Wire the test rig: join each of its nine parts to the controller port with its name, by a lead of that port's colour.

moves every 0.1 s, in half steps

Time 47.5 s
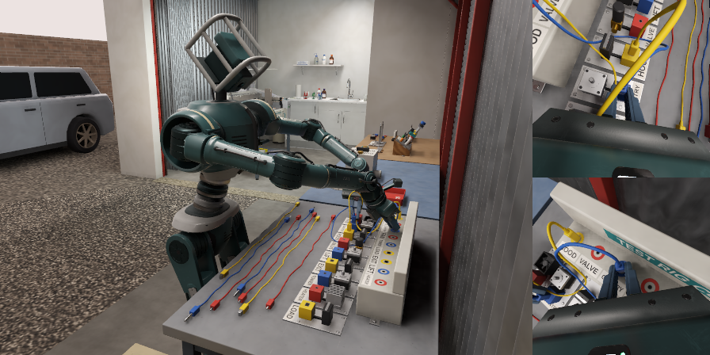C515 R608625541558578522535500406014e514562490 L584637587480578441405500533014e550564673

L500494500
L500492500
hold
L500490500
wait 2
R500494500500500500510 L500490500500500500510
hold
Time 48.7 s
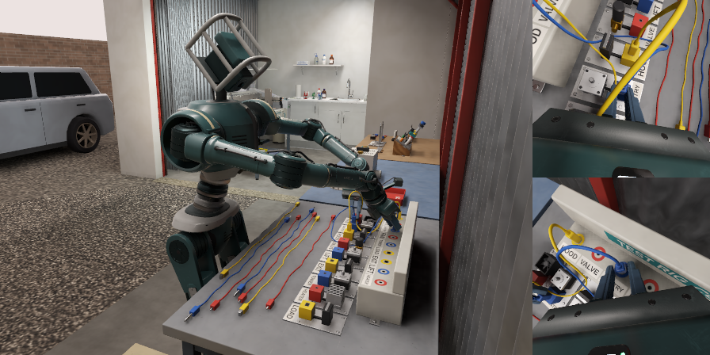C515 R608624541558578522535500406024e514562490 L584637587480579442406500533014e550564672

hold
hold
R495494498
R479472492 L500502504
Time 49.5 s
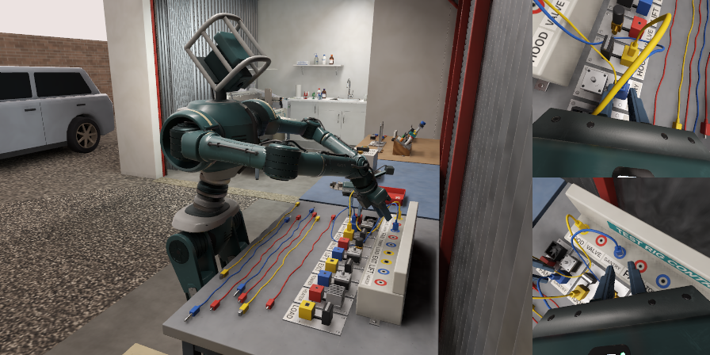C515 R598614536555581521537498407024e509552478 L584635588480579442405500533024e549562673

R419480455478488525500 L503490507
R423490455474486526500 L504488509
R426492456473484527500 L505486511
R427494458473486529500 L503484512
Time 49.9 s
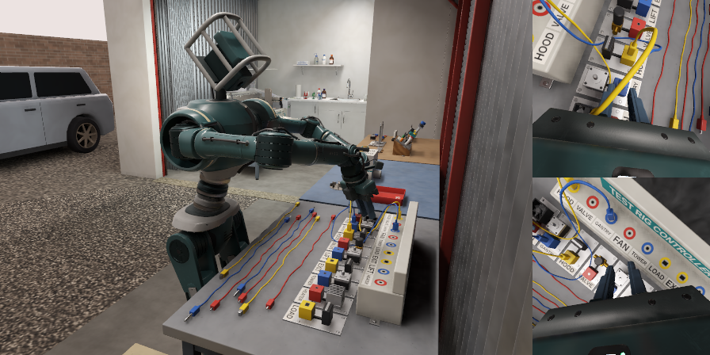C515 R579609526537592509547490412024e505544472 L585632590480579442405500533024e548561675

R426496456473486529500e486466489 L503484512
R428500455475486528500e488466492 L504482514
R430500454474486526500e487474490 L504482514
R432502454474486526500e490482493 L504480514
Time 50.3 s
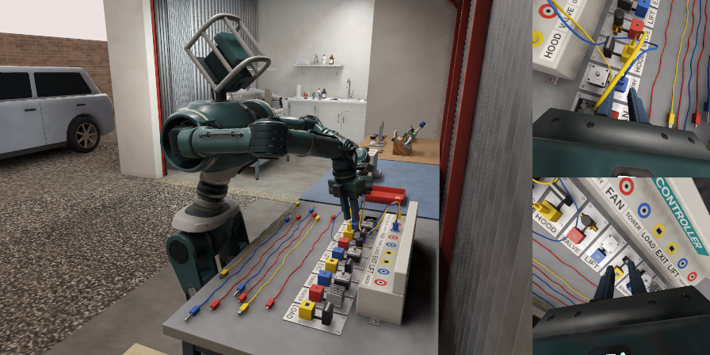C515 R564609517518598494558485420024e502538469 L586628593480579442405500533024e547560677

R432508454473486529500e495484498 L504482514
R433512451473486529500 L506482513
R433514451474486526500 L506482513
R434514450474486526500 L504482514
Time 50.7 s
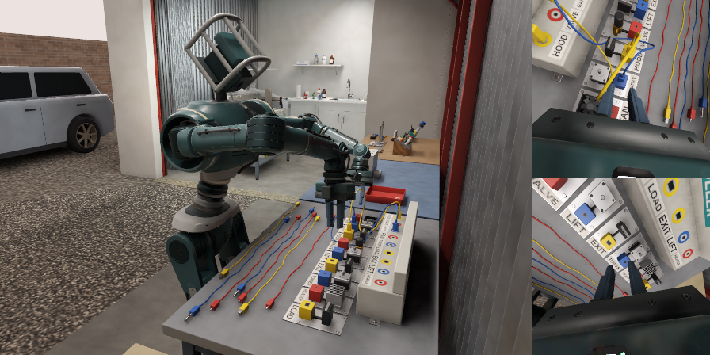C515 R549611507500597477569484430024e500535468 L587624596480579442405500533024e546559678

R436518449474486526500 L504482514
R439522450474488526500 L503484512
R440526452474488526500e504500505 L505486511
R440528452474486526500 L505486511
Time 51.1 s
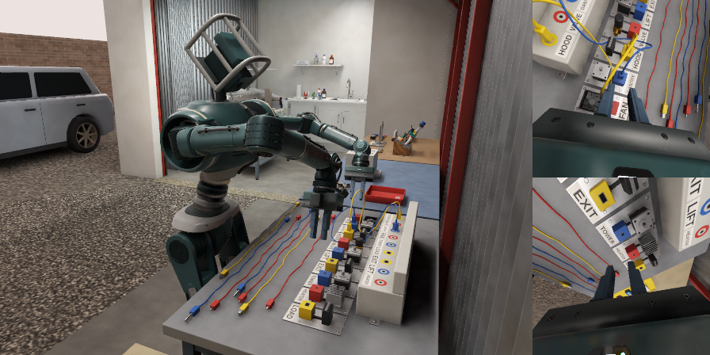C515 R535616496484590459579486440024e500535468 L588621599480579442405500533024e544558679

R442528451474486526500 L504486509
R442530451474486526500 L501488508
R442534451474486526500 L501488508
R442538451474488526500 L501490508
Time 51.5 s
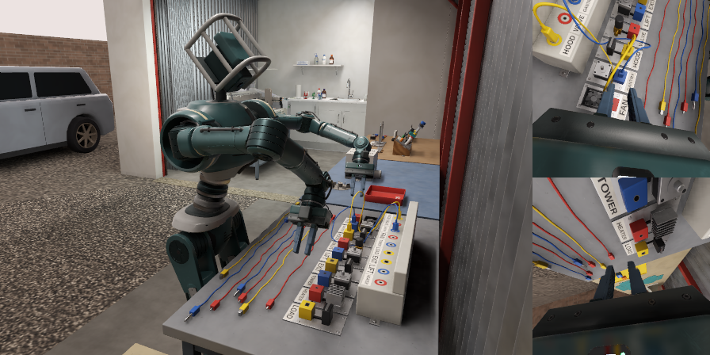C515 R523622486473576441587493451024e501539468 L589618601480579442405500533024e544557680

R441546454477488523500 L503492507
R441556454480490520500e509534505 L503492507
R446560461486492513500 L502492505
R460554474494496507500 L502492505
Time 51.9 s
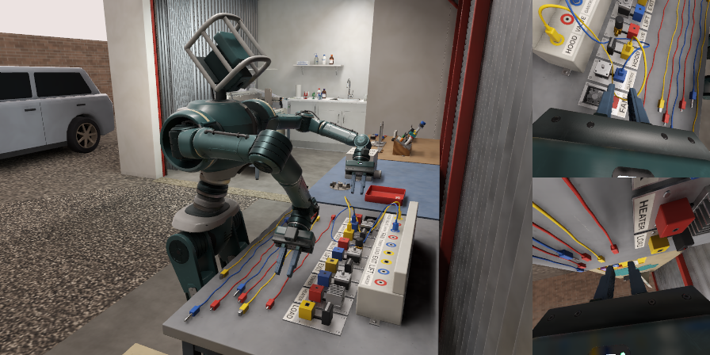C515 R510633477468562429591499458024e503546469 L589616602480579442405500533024e543556681

R474540485499500503500 L502494504
R488520492
R497506499
hold
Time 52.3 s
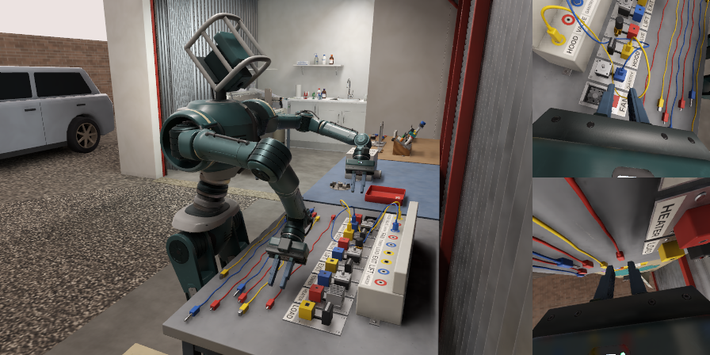C515 R507639475467562428591500458024e502550468 L589615603480579442405500533024e543556681

hold
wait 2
L500504500
hold
hold
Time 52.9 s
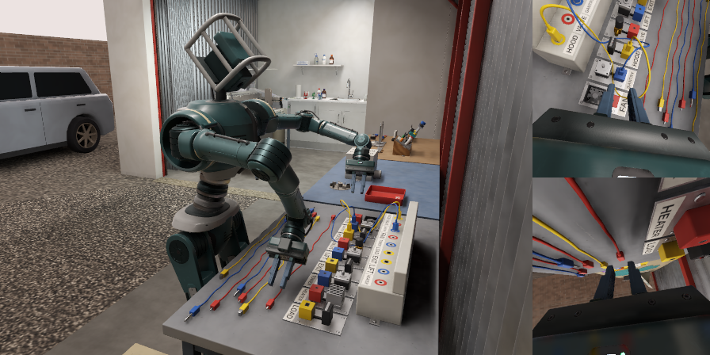C515 R507639475467562429591500458024e502550468 L589616603480579442405500533024e543556681

hold
L487506501507500497500
L476514500516502493500
L472516501526502489500
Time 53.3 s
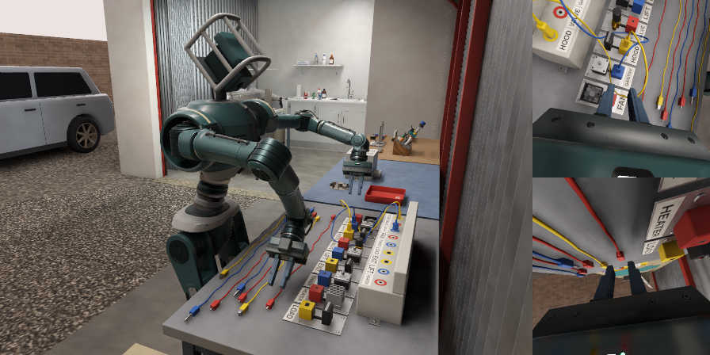C515 R507639475467562429591500458024e502550468 L586618603482584449406501534024e542555682

L476514500534500487500
L478512501537500486500
L480512500537502486500
L481514502538502488500e522492481
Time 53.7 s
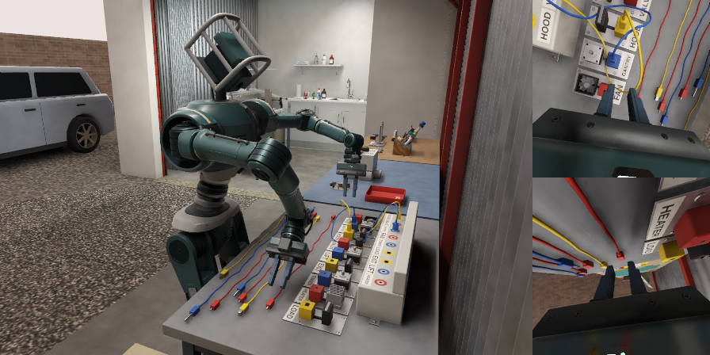C515 R507639475467562429591500458024e502550468 L582620603491595469406502534024e544555680

L481514502538502488500
L481512502536502487500
L479514503536502487500
L480516504537500486500
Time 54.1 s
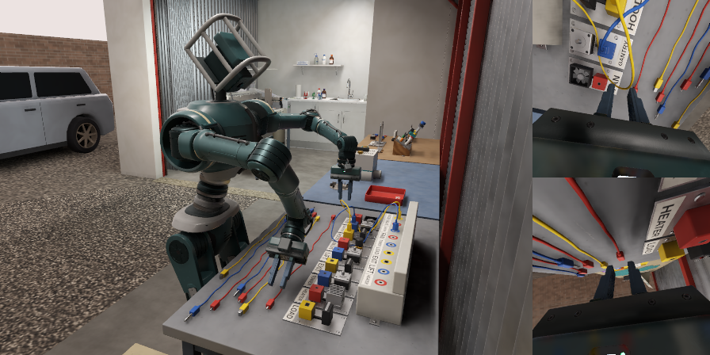C515 R507639475467562429591500458024e502550468 L577623604502600499407502536024e549554675

L481516502537500486500
L482516504536502488500
L484514503536502488500
L482516504537502486500
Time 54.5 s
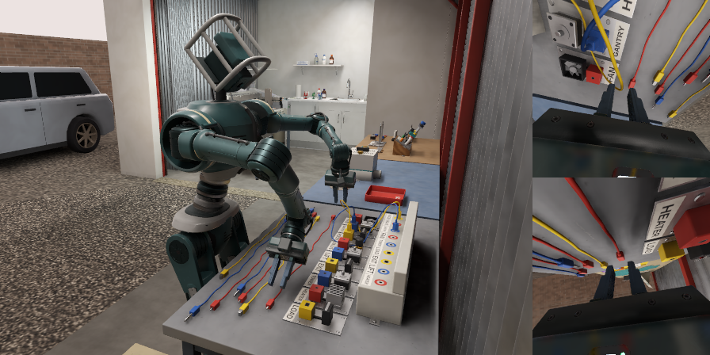C515 R507639475467562429591500458024e502550468 L574626604513596526407502538024e557556665

L485516505537502486500
L485518505537502486500
L485518505536500488500e529514431
L485520506536500488500e528502424
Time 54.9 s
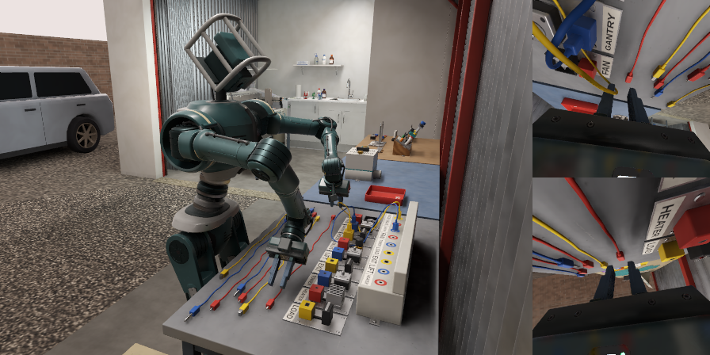C515 R507639475467562429591500458024e502550468 L570630605522583550408501539024e563559651

L487518506536502487500e527492416
L488520507536502487500e522496416
L489522509534502487500e516502421
L489528514526500491500e508508440
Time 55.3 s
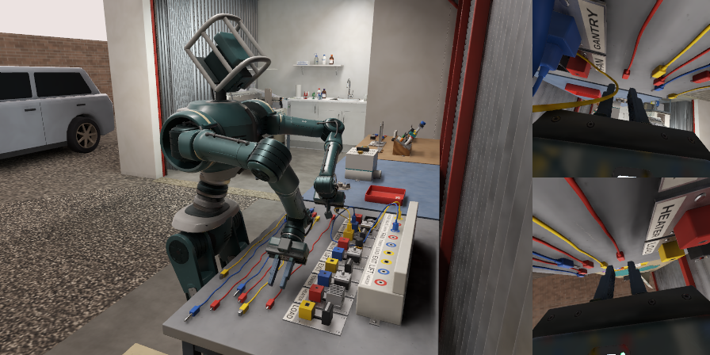C515 R507639475467562429591500458024e502550468 L568635607531565569409500541024e567559634

L489532516515500494500e503512466
L492524512
L496512506503500501500
hold
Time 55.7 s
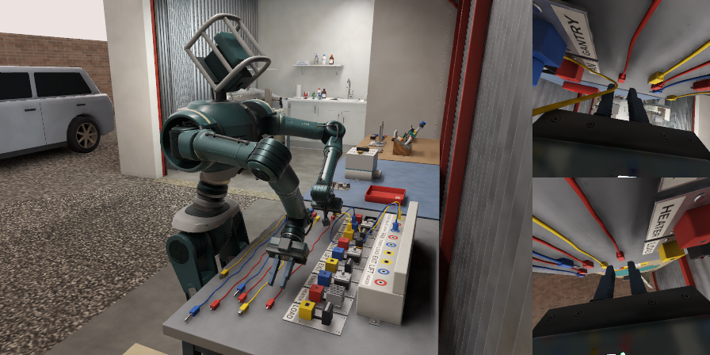C515 R507639475467562429591500458024e502550468 L567639609532561572409500541024e568561629

L500502500
hold
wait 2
R497502493500500500497 L504504509500500500497
R493506484e487508486 L508508518500498500500
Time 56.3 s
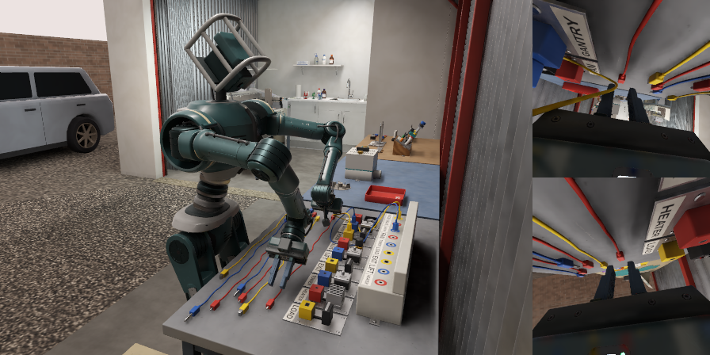C515 R506639475467562429591500458021e502550468 L567639610532561572409500541021e568561629

R489514474500498500500e475518474 L512514527500496500500
R487520471e473524473 L514518531500494500500
R488522473e475528478 L511524530
R490524478e476530480 L510528528500496500500
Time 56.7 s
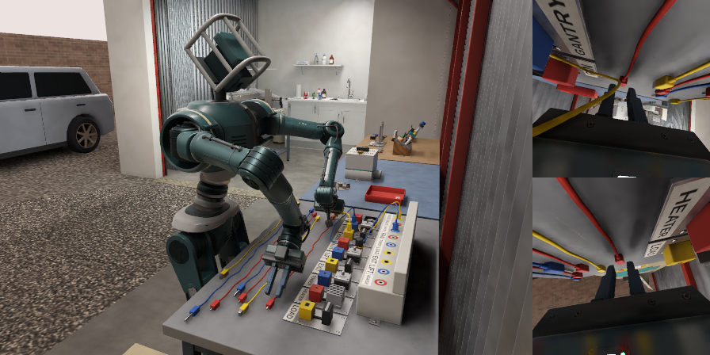C515 R504642469468562428591500459021e497555463 L569642615530562573408500538021e567562633

R493522484 L509524520
R494518487 L505518511
R498510495 L502510505
R499504498
